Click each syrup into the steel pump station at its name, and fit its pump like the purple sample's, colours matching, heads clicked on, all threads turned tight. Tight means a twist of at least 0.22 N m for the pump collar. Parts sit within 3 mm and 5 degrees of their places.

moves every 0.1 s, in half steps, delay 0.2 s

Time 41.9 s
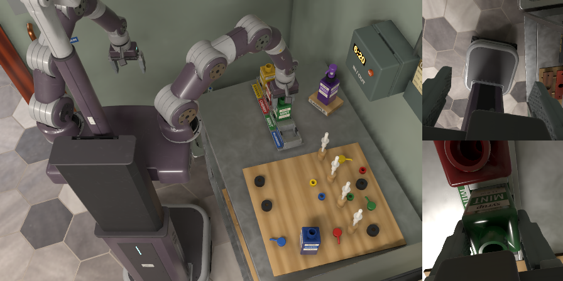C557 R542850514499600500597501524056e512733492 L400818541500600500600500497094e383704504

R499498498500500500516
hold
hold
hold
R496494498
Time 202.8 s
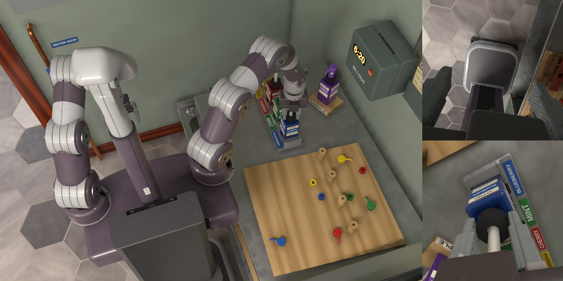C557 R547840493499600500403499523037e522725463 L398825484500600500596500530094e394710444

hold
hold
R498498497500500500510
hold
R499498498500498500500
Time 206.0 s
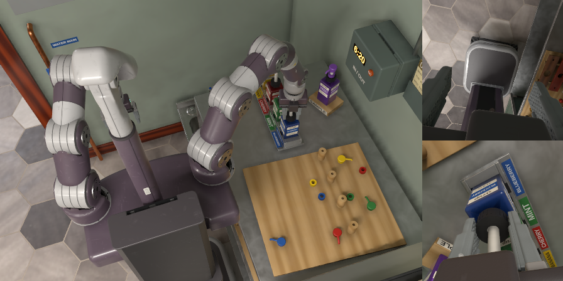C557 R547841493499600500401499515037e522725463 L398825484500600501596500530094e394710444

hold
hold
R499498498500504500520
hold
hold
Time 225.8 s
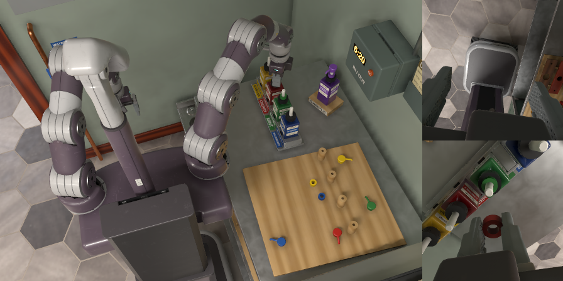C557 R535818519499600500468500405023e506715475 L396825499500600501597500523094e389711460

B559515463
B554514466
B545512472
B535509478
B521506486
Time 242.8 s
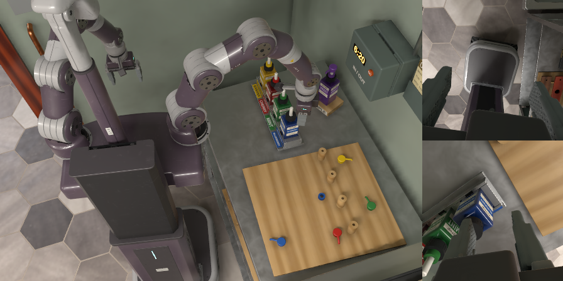C557 R556829477499600501483501401045e516716465 L396825535501600500600499509094e383711496

R525566404
R524566407
R524566407
R524566407
R526568406
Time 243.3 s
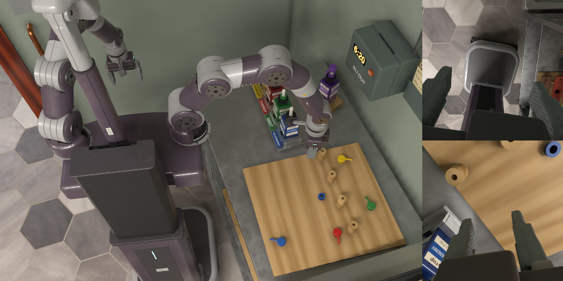C557 R563847454499600501483501401045e527730452 L396825535500600500600499509094e383711496

R525566409
R523564412
R517554423
R513538444
R509522467
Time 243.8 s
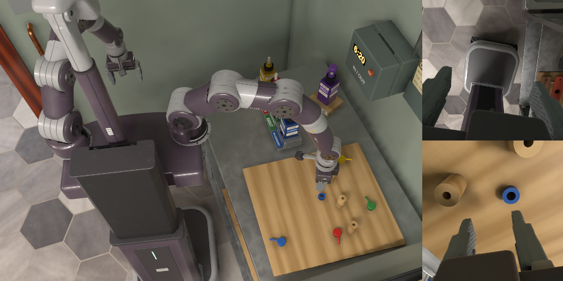C557 R570863432499600501483501401045e533747438 L396825535500600500600499509094e383711496

R504510486
hold
hold
R497498499
hold
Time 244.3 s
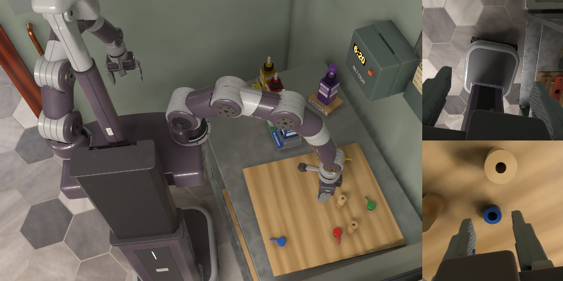C557 R571866428500600500483500401045e533750435 L396825535500600500600500509094e383711496

R497500499
R498510501
R498520501
R498528501
R497528499
R497524499
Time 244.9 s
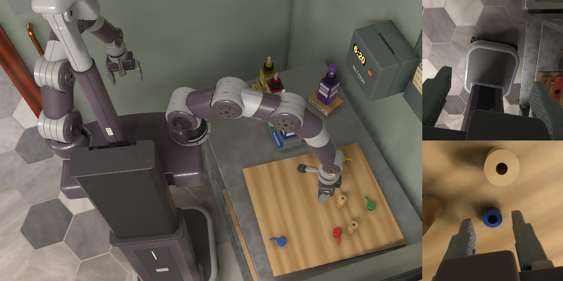C557 R571870428500600500483500401045e534754435 L396825535500600500600500509094e383711496

R499516498
hold
hold
R498500501
hold
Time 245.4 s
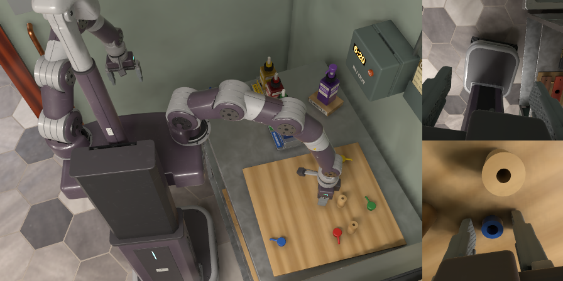C557 R571874428500600500483500401045e534757435 L396825535500600500600500509094e383711496

R497498499500500500476
hold
hold
hold
R498496501
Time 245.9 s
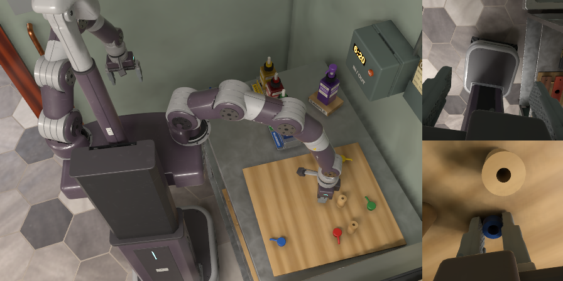C557 R571874428500600500483500401024e534757435 L396825535500600500600500509094e383711496

R498486504500500500496
R495474508
R492454521
R484440540
R477432560
R472432575
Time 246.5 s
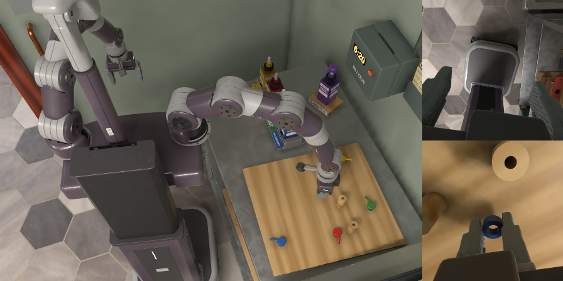C557 R569866432500600500483500401024e533749438 L396825535500600501600500509094e383711496

R471434582
R470434583
R469434581
R470432583
R471434582
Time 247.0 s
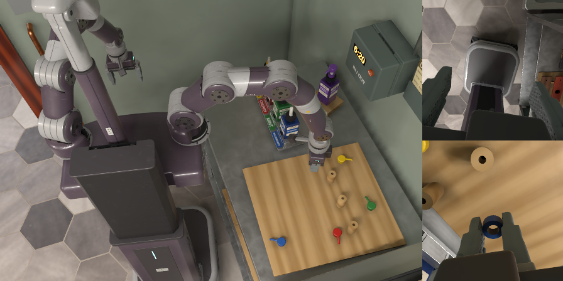C557 R562849452500600500483500401024e527731451 L396825535500600500600500509094e383711496

R470434583
R469434581
R470434580
R471434582
R470436583
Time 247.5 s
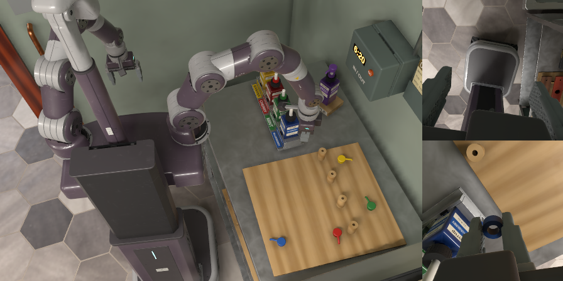C557 R555832473500600500483500401024e516717463 L396825535500600500600500509094e383711496

R470444580
R472452575
R479466554
R486478536
R493490516
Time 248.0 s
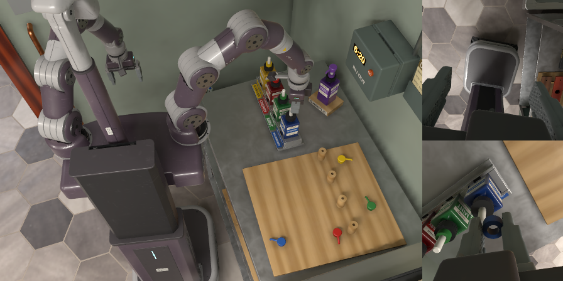C557 R548820491500600499483499401024e507709472 L396825535500600500600500509094e384711496

R498496504
hold
hold
R497508499
R497520499
R497530499
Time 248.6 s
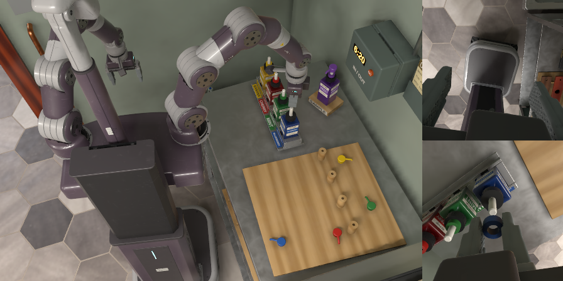C557 R547819494499600500483500401024e506709473 L396825535500600500600500509094e383711496

R497532499
R499528498
R498524497
R498526497
R496534498
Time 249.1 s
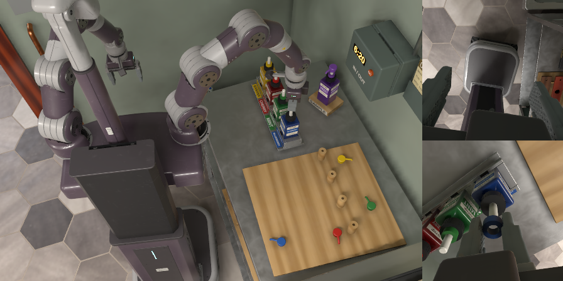C557 R547827494499600500483500401024e510714475 L396825535500600500600500509094e383711496

R499536498
R499532498
R499522498
R496514498
R496506498
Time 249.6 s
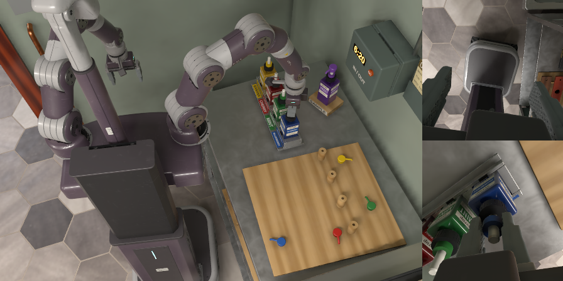C557 R547835494499600500483500401024e514719477 L396825535500600500600500509094e383711496

hold
R499498498
hold
R499498498500500500526
hold
hold
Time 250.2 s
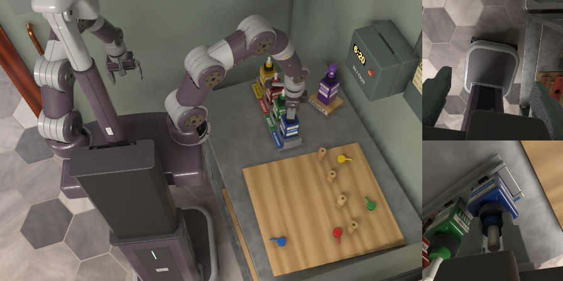C557 R547837494499600500483500401024e514720477 L396825535500600500600500509094e383711496

hold
R499496498
R499484498
R502470496
R510450489500498500500
R521442481500496500500
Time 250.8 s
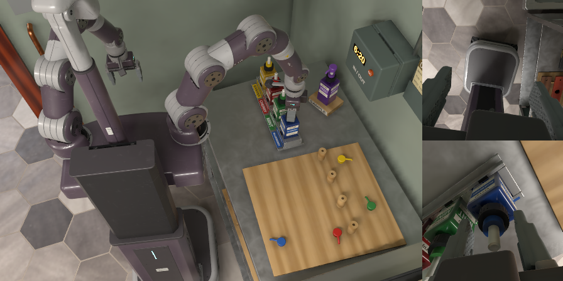C557 R547835494499600500483500401050e513718476 L396825535500600500600500509094e383711496

R538462471500492500500
R554494461500490500500
R562530456500488500500
R568554453500488500500
R567566452500486500500
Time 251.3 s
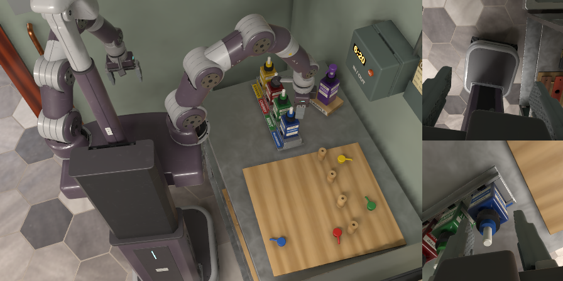C557 R557828488499600500489500401050e517718471 L396825535501600500600499509094e384711496

R567566452499486498500
R568568453501486497500
R566570454501488497500
R568568453501488497500
R568568453499488498500
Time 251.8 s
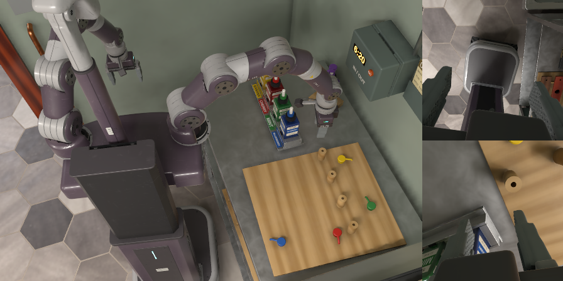C557 R575845477498600501501501400050e531738465 L396825535501600500600499509094e383711496

R562564456498488497500
R556558460498488497500
R541542471501492497500
R526526480501496497500
R511510491
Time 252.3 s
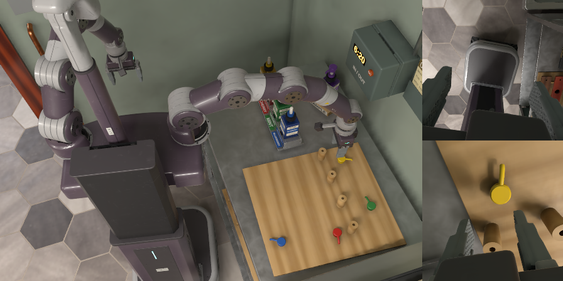C557 R591862466498600500512500401050e539761459 L396825535500600500600499509094e383711496

hold
hold
hold
hold
hold
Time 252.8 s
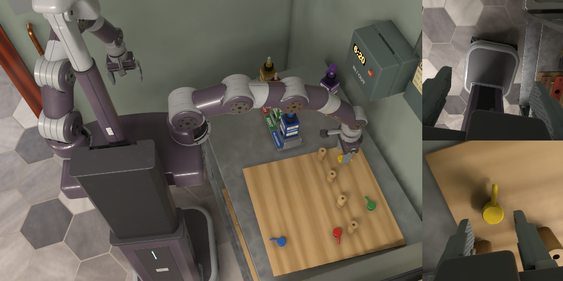C557 R594864465499600501513501401050e539764458 L396825535500600500600500509094e383711496

R499512498
R499526498500498500500
R496536498
R497536499
R497530499
R497520499
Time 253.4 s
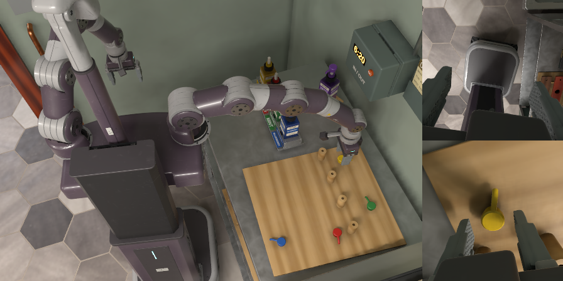C557 R594870465499600500513501401050e539771458 L396825535500600500600500509094e383711496

R499508498
hold
hold
hold
R497498499500500500469
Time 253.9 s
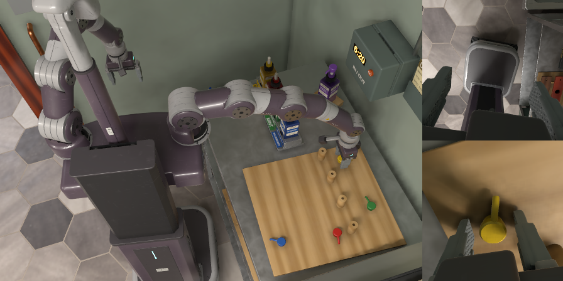C557 R594874465499600500513501401050e539774458 L396825535500600500600500509094e383711496

hold
hold
hold
R497490499
R495476499
R484456500500492500500
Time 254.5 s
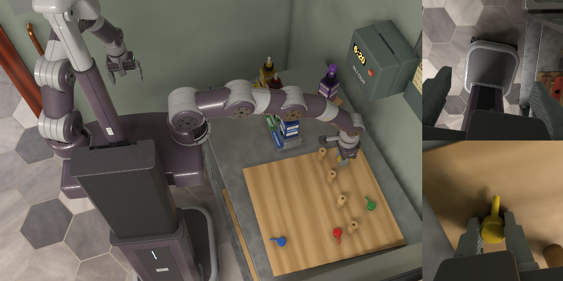C557 R594874465499600500513500401028e539773458 L396825535500600500600500509094e383711496

R466434501500482500500
R445422505500468500500
R426418509501456502500
R414424511499448503500
R408430517499442503500
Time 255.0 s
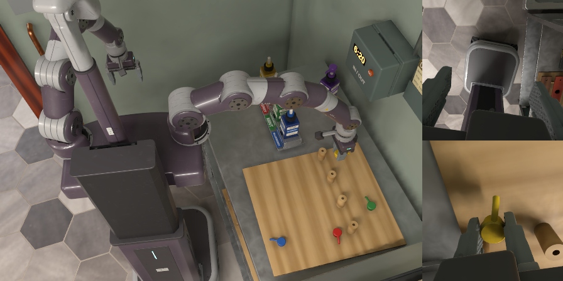C557 R586860465501600500529500404028e536749459 L396825535500600500600500509094e383711496

R405434521499438503500
R408434524499436503500
R410432528499434503500
R413428533501430502500
R416428538501428502500
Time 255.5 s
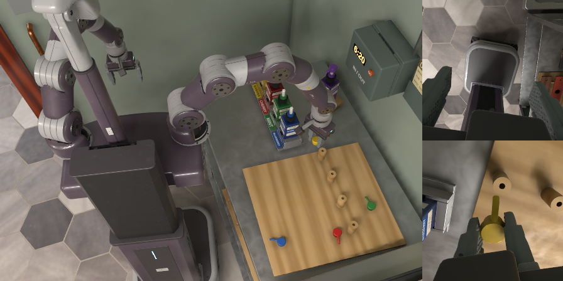C557 R563843470500600500573500432028e522725463 L396825535500600500600500509094e383711496

R419430543499426503500
R419438552499420503500
R423454562499414503500
R425470574501406502500
R431482584501400502500
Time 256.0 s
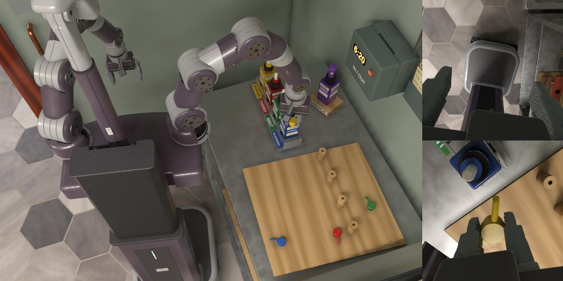C557 R542826481500600500600500492028e505709469 L396825535500600500600500509094e384711496

R440486595501396502500
R453488602501398502500
R465490606501400502500
R477490611503404501500
R489488611503410501500
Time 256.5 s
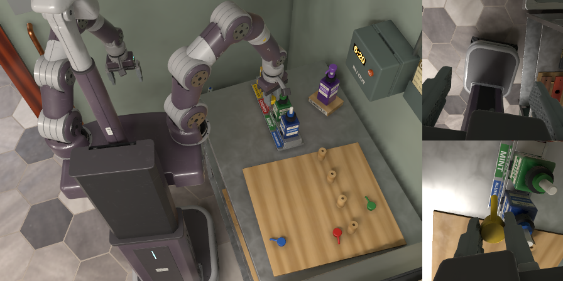C557 R527822504500600499569501572028e496707481 L396825535500600500600500509094e384711496

R497488613503412501500
R506490613503416501500
R512492611503420501500
R518492610502426499500
R521492603502432499500
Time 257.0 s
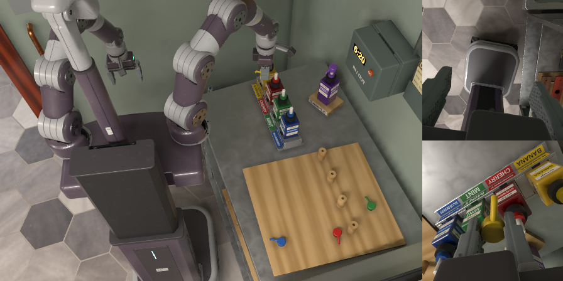C557 R526820533499600499499501600028e496714496 L396825535500600500600500509094e384711496

R520492586502444499500
R514494559502462499500
R508496533502478499500
hold
R498496501
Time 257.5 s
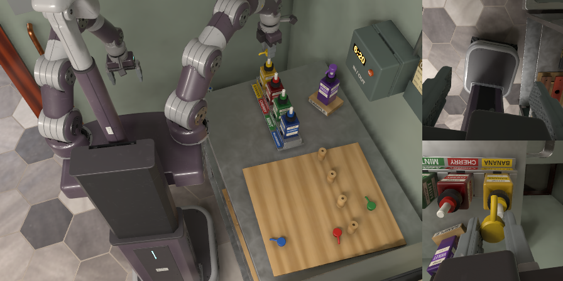C557 R531819555499600499453500588028e498724506 L396825535500600500600500509094e383710496

hold
hold
R499508498500506500500
R499520498500512500500
R498528497500510500500
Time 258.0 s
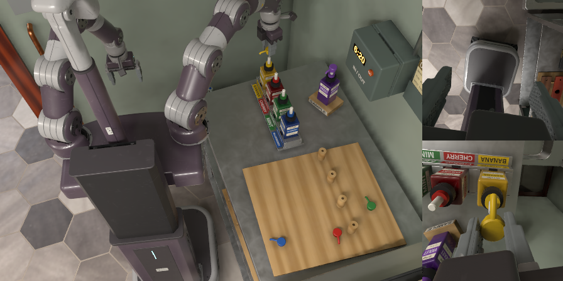C557 R531819555499600500451500587028e498725506 L396825535500600500600500509094e383710496

R496528498502506499500
R496526498
R496520498
R499516498
R499520498
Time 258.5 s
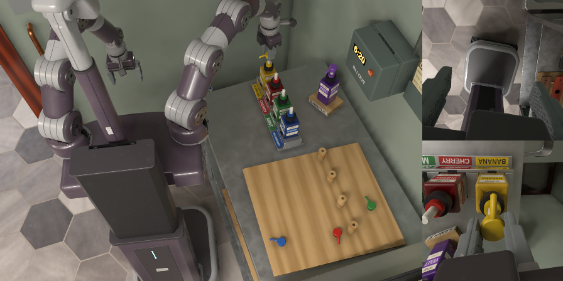C557 R531826555500600500457500590028e499728508 L396825535500600500600500509094e384710496

R497528499
R497526499
R497532499
R497536499
R497536499
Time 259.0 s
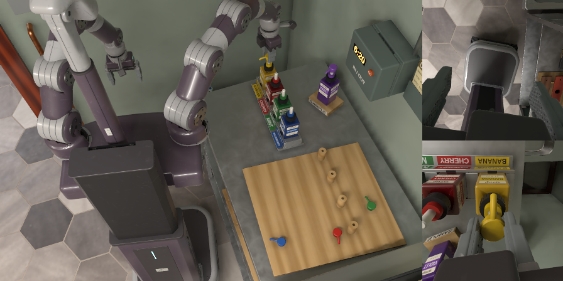C557 R531827555501600500457500590028e500730508 L396825534501600501600499509094e384711497

hold
R496520498
R496512498
R497506499
R497500499
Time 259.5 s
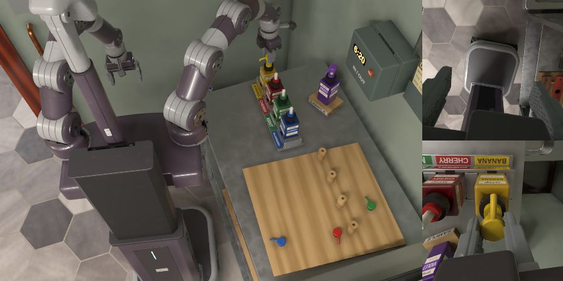C557 R531828555500600500457500590028e500730508 L396825535501600501600499509094e384711497

R497498499
hold
hold
R497496499
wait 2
R497494499
R497492499
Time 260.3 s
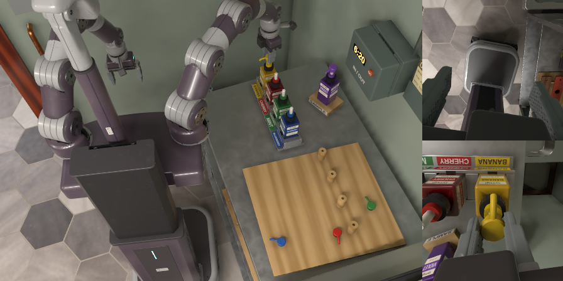C557 R531828555500600500457500590028e500730508 L396825535500600500600500509094e383710496

hold
hold
R498496497
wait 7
R498498497500500500522
hold
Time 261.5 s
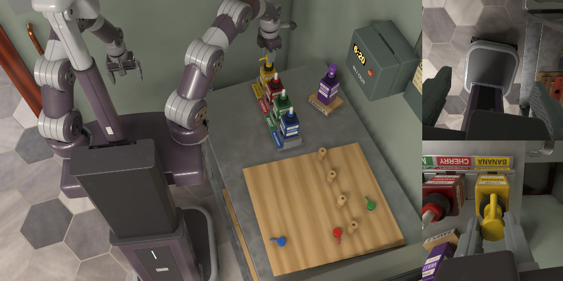C557 R531828555500600500457500590028e500729508 L396825535500600500600500509094e383710496

hold
hold
R497494499
R497480499
R498464492500504500500
R504458472500512500500
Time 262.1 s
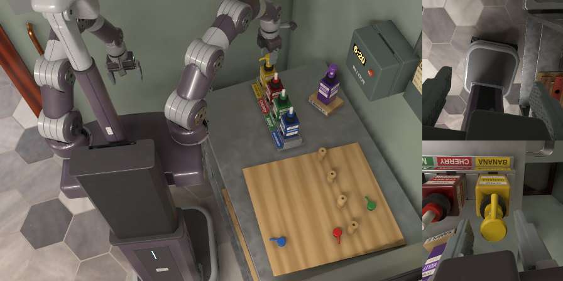C557 R531828555500600500457500590050e500729508 L396825535500600500600500509094e384710496

R514462448500522500500
R521476421500534500500
R526492399500542500500
R528502391500548500500
R529506388498550501500
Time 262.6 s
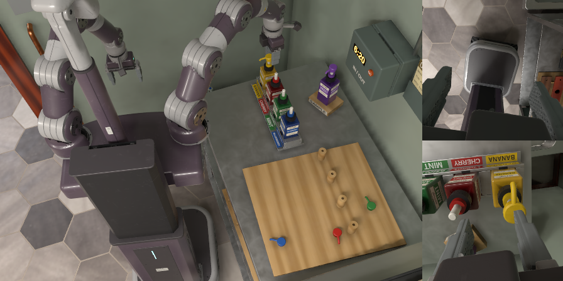C557 R534820543500600500475500597050e501719498 L396825535500600500600500509094e384710496

R529506388498548501500
R529504388500548500500
R528504386499550498500
R529506383497550499500
R531508387498548501500
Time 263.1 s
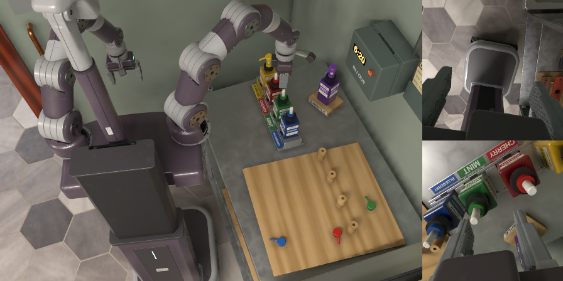C557 R543822515499600501518499598050e505713483 L396825535500600500600500509094e383711496

R529510388498548501500
R530516389497548499500
R528522391497548499500
R527530389499548498500
R528536391499546498500
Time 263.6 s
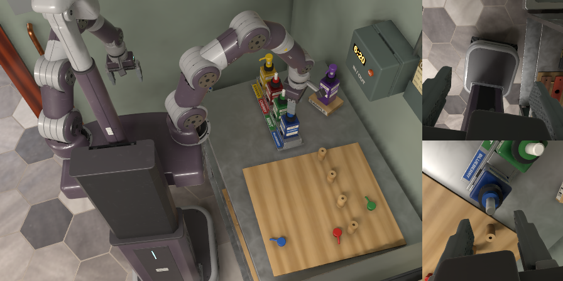C557 R551825487499600501558500581050e512713469 L396825535500600500600499509094e383711496

R529536392497546499500
R529536392498546501500
R529536392499548498500
R529536392499546498500
R528536391497548499500
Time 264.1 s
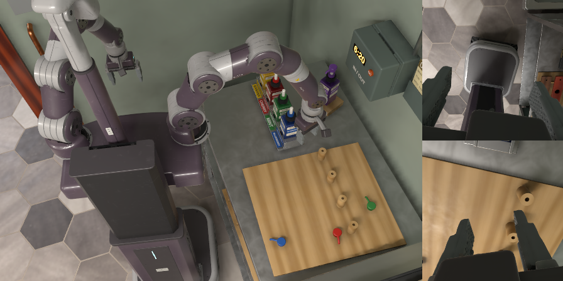C557 R559834460499600501586500551050e520720454 L396825535500600500600499509094e383711496

R528536393497546499500
R528538391497548499500
R528538391499548498500
R529538392499546498500
R528536393497546499500
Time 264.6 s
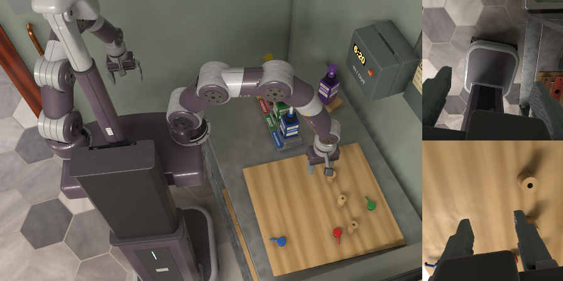C557 R567844433499600501599501510050e527732437 L396825535501600500600499509094e383711496

R529538392497548499500
R529536395499546498500
R527536396499546498500
R523532405497540499500
R519526429497530499500
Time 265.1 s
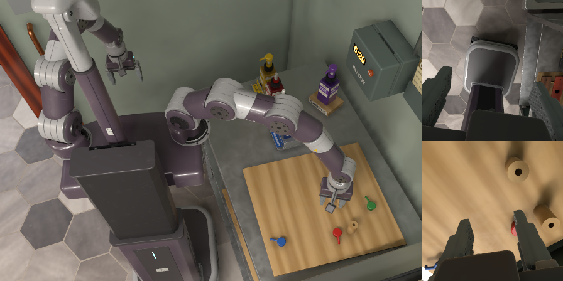C557 R575854406499600502595501469050e530749422 L396825535500600500600499509094e383711496

R512516453497520499500
R506506478499510498500
R500502493499504498500
hold
R498498501
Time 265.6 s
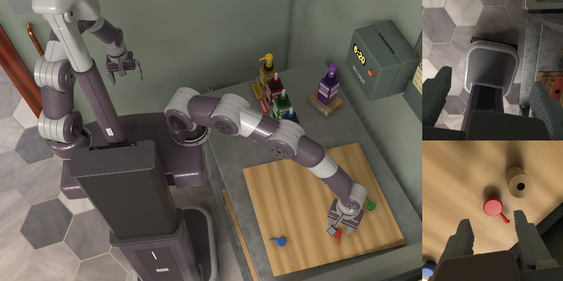C557 R579859393499600501587501451050e530758416 L396825535500600501600500509094e383711496

R498500501
R498512501
R498528501
R498540501
R500546500
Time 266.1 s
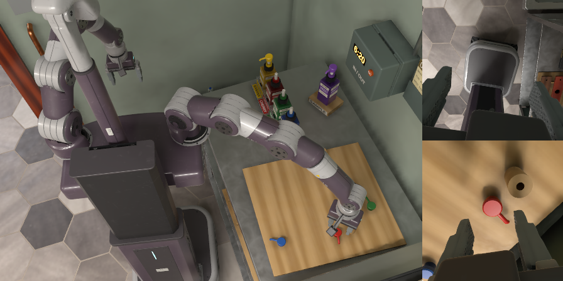C557 R579861393499600501587501451050e530761416 L396825535500600501600500509094e383711496

R500544500
R498538501
R498528501
R498518501
hold
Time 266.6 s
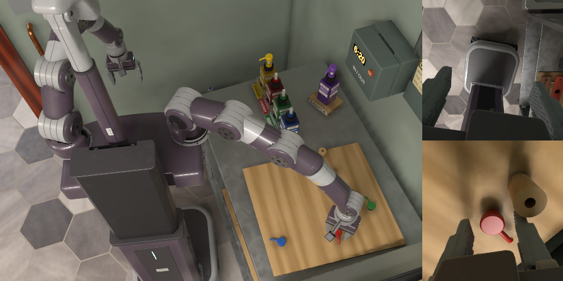C557 R579872393499600501587501451050e531771416 L396825535500600501600500509094e383711496

hold
R497498499
hold
hold
hold
R499496503
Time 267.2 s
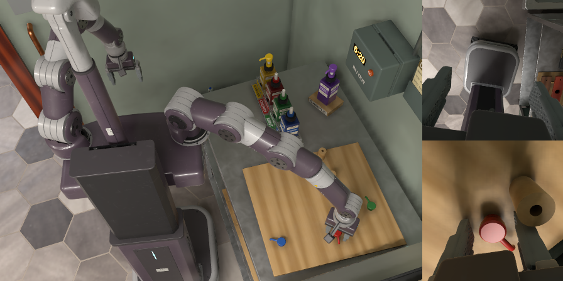C557 R579874393500600501587501451050e531773416 L396825535500600501600500509094e383711496

hold
hold
R497498502500500500469
hold
R498498501
hold
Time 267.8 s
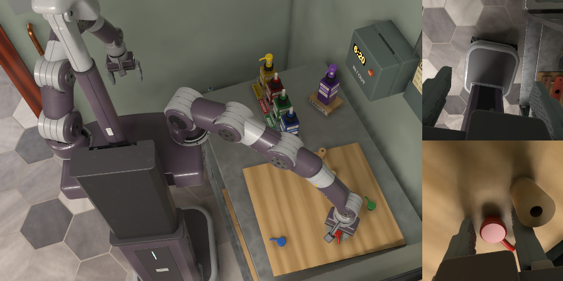C557 R579874394500600501587501451028e531772416 L396825535500600501600500509094e383711496

hold
R497490499
R497474499
R497452502
R495430508500502500500
R488424528500508500500
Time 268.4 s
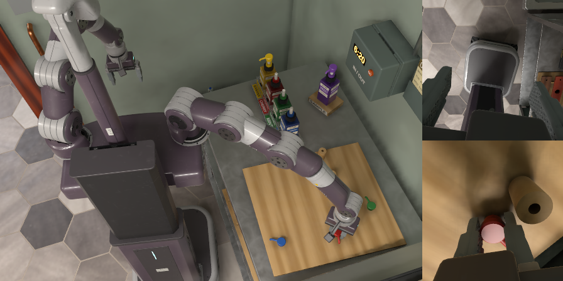C557 R579871393500600501587501451028e531767416 L396825535500600501600500509094e383711496

R483430554500514500500
R475442580501520502500
R471452596501526502500
R468458604501528502500
R469458606501528502500
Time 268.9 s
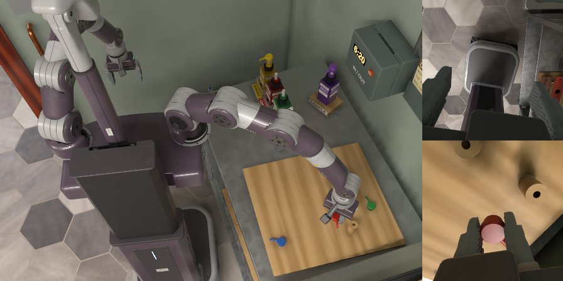C557 R575854405500600500581500441028e529745425 L396825535500600501600500509094e383711496

R468458604503528501500
R468458604503528501500
R467460605503528501500
R467460605501528502500
R468460604501528502500
